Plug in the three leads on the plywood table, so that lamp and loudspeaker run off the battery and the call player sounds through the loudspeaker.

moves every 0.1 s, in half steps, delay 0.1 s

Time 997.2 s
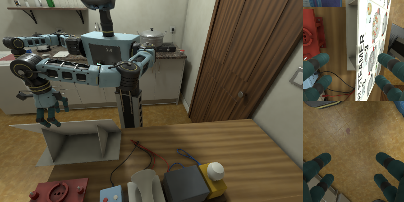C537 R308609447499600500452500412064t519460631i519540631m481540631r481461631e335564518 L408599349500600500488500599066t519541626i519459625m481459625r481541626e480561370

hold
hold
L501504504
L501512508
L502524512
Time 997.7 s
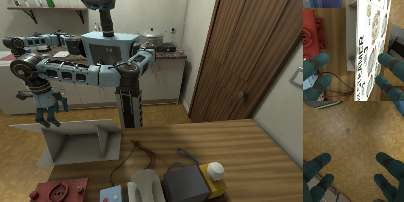C537 R308609447499600500452500412064t519460631i519540631m481540631r481461631e335564518 L407599349500600500488500599066t519541626i519459625m481459625r481541626e479561370

L502536516
L501544520
L499546522
L499542520
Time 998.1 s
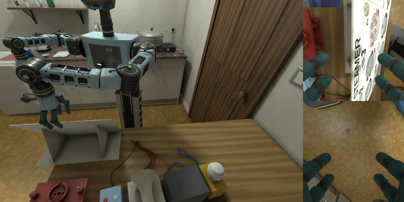C537 R308609447499600500452500412064t519460631i519540631m481540631r481461631e335564518 L407605351500600500488500599066t519541626i519459625m481459625r481541626e480564370

L500536516
L502528512
L503520508
hold
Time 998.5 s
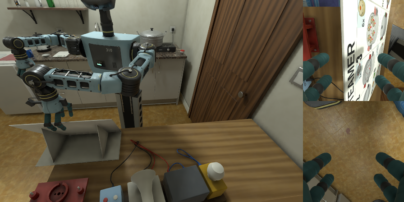C537 R308609447499600500452500412064t519460631i519540631m481540631r481461631e335564518 L406610354500600500488500599066t519541626i519459625m481459625r481541626e480567370

hold
hold
hold
Lt500494505i500507504m500507504r500493504
Lt500489506
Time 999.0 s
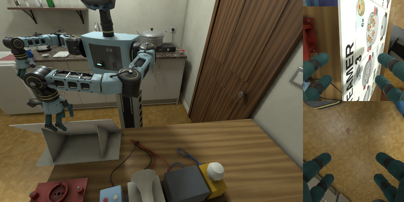C537 R308609447499600500452500412064t519460631i519540631m481540631r481461631e335564518 L406611354500600500488500599066t519541626i519459625m481459625r481541626e481568370

Lt500486506i500507504m500507504r500492504
Lt500481502i500510502m500510502r500489502
Lt500478499i500512501m500512501r500488501
Lt500477496i500513500m500513500r500487500
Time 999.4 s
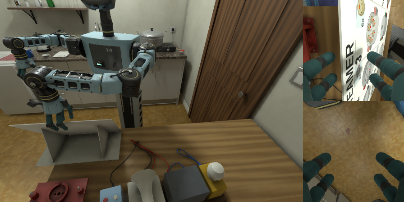C537 R308609447499600500452500412064t519460631i519540631m481540631r481461631e335564518 L406611354500600500488500599040t519524632i519468630m481468630r481531630e481568370

Lt500481496i500513500m500513500r500487499
Li500513499m500513499r500487499
Lt500494498i500513498m500513498r500487498
Lt500493498i500513498m500513498r500487498
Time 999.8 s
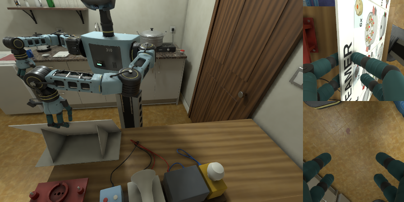C537 R308609447499600500452500412064t519460631i519540631m481540631r481461631e335564518 L406611354500600500488500599004t519503628i519483629m481483630r481517629e481568370

Lt500493498i500513497m500513497r500487497
Lt500491497i500513497m500514496r500488497
L501500504500500500500t500490496i500513496m500514495
Lt500488494r500494498
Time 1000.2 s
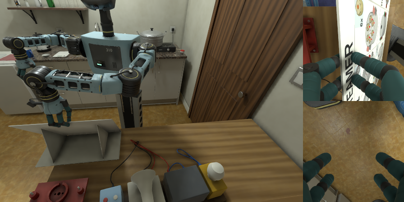C537 R308609447499600500452500412064t519460631i519540631m481540631r481461631e335564518 L406611354500600500489500599000t519503630i519487630m481488630r481504627e481568370

L501500504t500487492r500491496
L501498510t500487491r500488494
L501492522
L499484540
L496476558r500497498e496488499
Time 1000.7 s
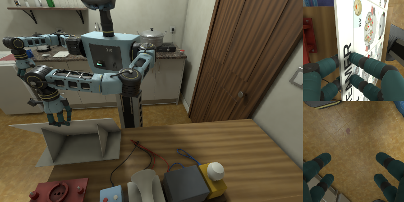C537 R308609447499600500452500412064t519460631i519540631m481540631r481461631e335564518 L406611356500600500489500599000t519500627i519486631m481487631r481501627e481568370

L494470574t500490494r500496497
L494468580t500491495r500495496
L494460576500500500500r500492494e492476501
L497452566r500489493e488460500
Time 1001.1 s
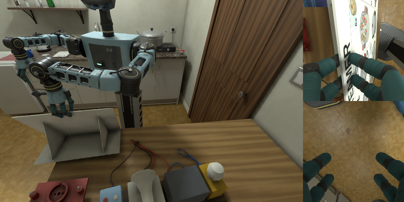C537 R308609447499600500452500412064t519460631i519540631m481540631r481461631e335564518 L405607366500600500488500599000t519500627i519486631m481488630r481503627e481567370

L502438549r500487492e494444501
L510426532e498430502
L530424518e522432499
L553428511e543430498
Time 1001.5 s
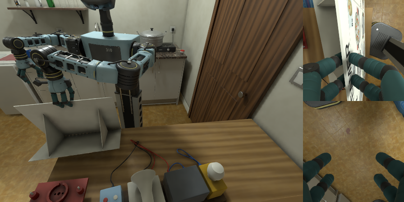C537 R308609447499600500452500412064t519460631i519540631m481540631r481461631e335564518 L405598373500600500489500599000t519500627i519486631m481489630r481503626e480560370

L582444507e573450494
L606460504
L625476500e613478497
L636486496e626482505
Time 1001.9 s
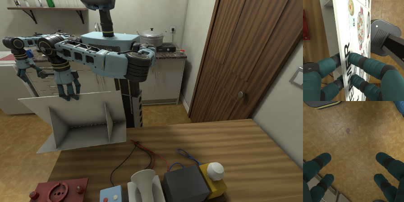C537 R308609447499600500452500412064t519460631i519540631m481540631r481461631e335565518 L416590374499600499489500599000t519500627i519486631m481489630r481502626e490551369

L640494494e631488513
L640496492e632500521
L640498494e631508531
L640498492
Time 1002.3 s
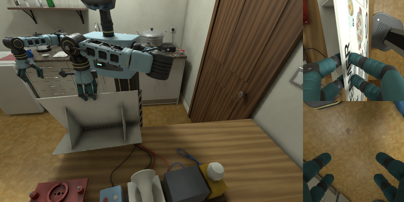C537 R308609447499600500452500412064t519460631i519540631m481540631r481461631e335564518 L437589373499600499489500599000t519500627i519486631m481489630r481502626e510549371

L634506491
L624514490
L604528492
L582540491
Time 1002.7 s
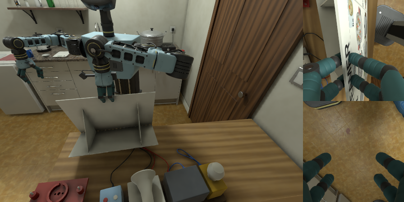C537 R308609447499600500452500412064t519460631i519540631m481540631r481461631e335565518 L457590372499600500489500599000t519500627i519486631m481489630r481502626e530552377

L557550493
L535552495
L519552494
L511548491
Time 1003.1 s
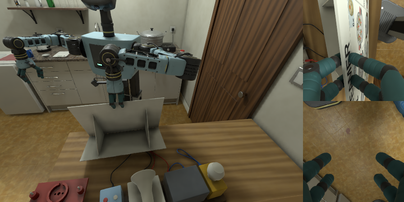C537 R308609447499600500452500412064t519460631i519540631m481540631r481461631e335565518 L466598370499600500489500599000t519500627i519486631m481489630r481502626e539557383

L509538481
L508530471
L507522461
L508518455
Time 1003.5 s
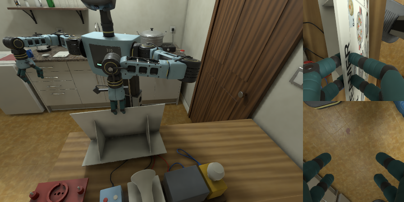C537 R308609447499600500452500412064t519460631i519540631m481540631r481461631e335565518 L467604367500600500489500599000t519500627i519486631m481489630r481502626e541559384

L507516450
L507516448e495500495
L509516451
L508516455
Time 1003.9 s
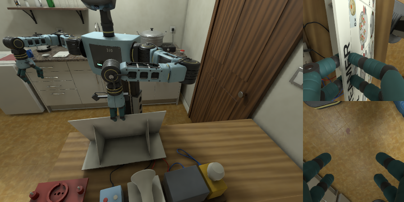C537 R308609447499600500452500412064t519460631i519540631m481540631r481461631e335565518 L467607359500600501489499599000t519499627i519486631m481488630r481502626e540561383

L507512465
L505508474
L504506484
L503502492498500500500r500497499
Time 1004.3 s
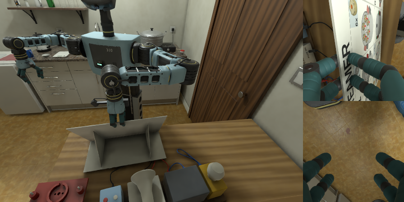C537 R308609447499600500452500412064t519460631i519540631m481540631r481461631e335564518 L468609354500600501488499599000t519499626i519486631m481488630r481502626e539561383

Lr500495499
Lr500493499
Lr500490498
Lr500489497
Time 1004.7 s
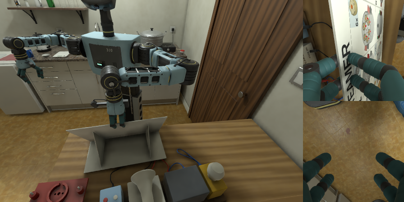C537 R308609447499600500452500412064t519460631i519540631m481540631r481461631e335564518 L468609353500600501488500599000t519499626i519485631m481488630r481502627e539561382

Lr500488495
hold
hold
L503504496
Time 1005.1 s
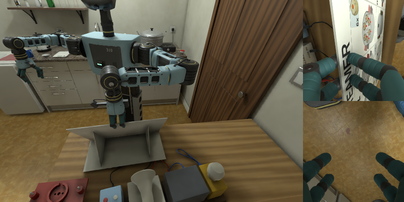C537 R308609447499600500452500412064t519460631i519540631m481540631r481461631e335564518 L468609353500600501488499599000t519499626i519485632m481487631r481501627e538561382

L505508493
L505508491
hold
hold
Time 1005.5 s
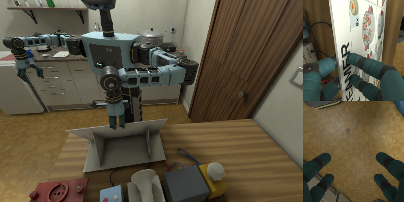C537 R308609447499600500452500412064t519460631i519540631m481540631r481461631e335564518 L468610352500600501488500599000t519498626i519485632m481487631r481501627e538561382

hold
hold
Lt500504503i500502499m500502499r500507505
Lt500522505i500486501m500487501r500514504
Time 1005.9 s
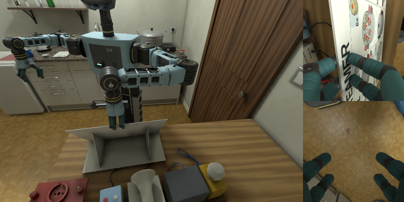C537 R308609447499600500452500412064t519460631i519540631m481540631r481461631e335564518 L468610351500600500488500599000t519498626i519485632m481487631r481500627e538561382

Lt500523505i500485501m500487501r500516505
L504504503t500524504i500484501m500486501r500515503
Lt500524501i500484500m500486500r500514502
Lt500523499i500486499m500486499r500514501
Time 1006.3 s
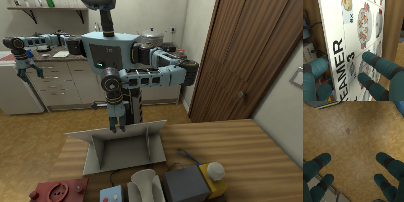C537 R308609447499600500452500412064t519460631i519540631m481540631r481461631e335565518 L469611351500600500488500599036t519523632i519470633m481474632r481516632e538561382

Lt500515499i500491499m500488499r500513500
L502500502i500496499r500513499
Lt500501500r500513499
Lm500498500r500511499
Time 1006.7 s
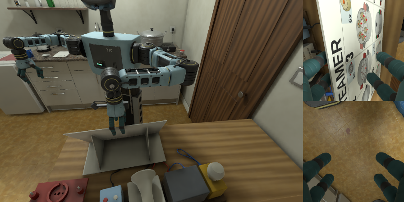C537 R308609447499600500452500412064t519460631i519540631m481540631r481461631e335565518 L468610351500600500488500599065t519541631i519460632m481462631r481531632e538561382

Lt500499500
hold
hold
L503494496
L503488490
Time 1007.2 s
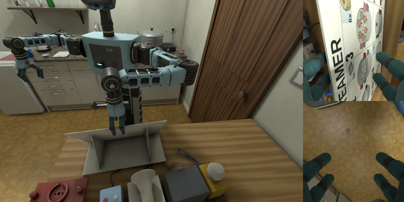C537 R308609447499600500452500412064t519460631i519540631m481540631r481461631e335564518 L469611351500600500488500599064t519540631i519460632m481461631r481539631e538561382

L504474482
L505458478
L505436480
L501420490
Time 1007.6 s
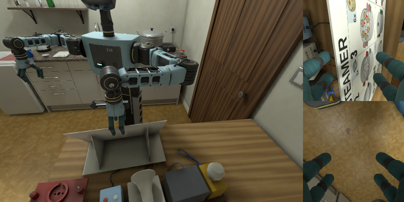C537 R308609447499600500452500412064t519460631i519540631m481540631r481461631e335564518 L469608349500600500489500599064t519540631i519460632m481461631r481540631e538561382

L494410513
L487410539
L477418568e488464496
L468428589
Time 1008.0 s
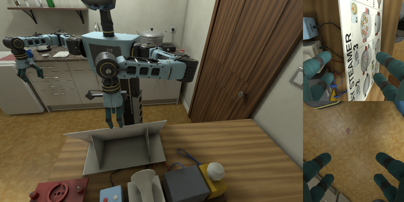C537 R308609447499600500452500412064t519460631i519540631m481540631r481461631e335564518 L468595349500600500488500599064t519540631i519460632m481461631r481540631e536557381

L460444602
L458460601
L462474586
L471484567
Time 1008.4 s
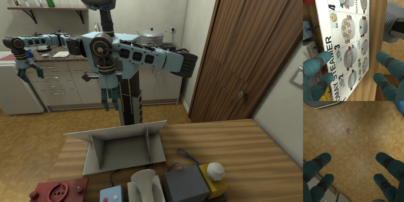C537 R308609447499600500452500412064t519460631i519540631m481540631r481461631e335565518 L462585363500600499488501599064t519540631i519460632m481461631r481540631e534552380

L482492542
hold
hold
hold
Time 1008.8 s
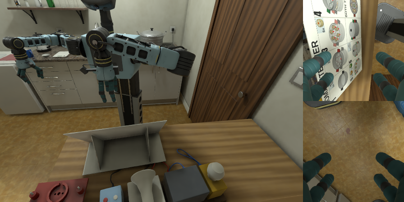C537 R308609447499600500452500412064t519460631i519540631m481540631r481461631e335565518 L458583371500600499488501599064t519540631i519460632m481461631r481540631e531550379

hold
hold
hold
hold
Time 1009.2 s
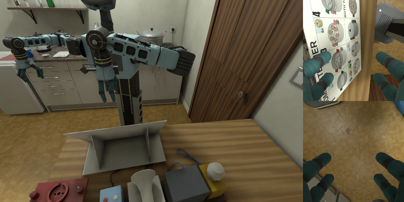C537 R308609447499600500452500412064t519460631i519540631m481540631r481461631e335565518 L458583371500600500488500599064t519540631i519460632m481461631r481540631e531550379

hold
hold
hold
hold
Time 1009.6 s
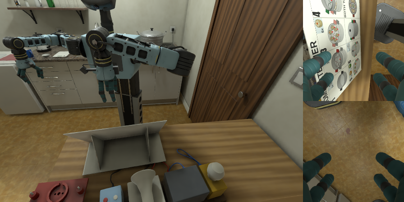C537 R308609447499600500452500412064t519460631i519540631m481540631r481461631e335565518 L458583371500600500488500599064t519540631i519460632m481461631r481540631e531550379

done
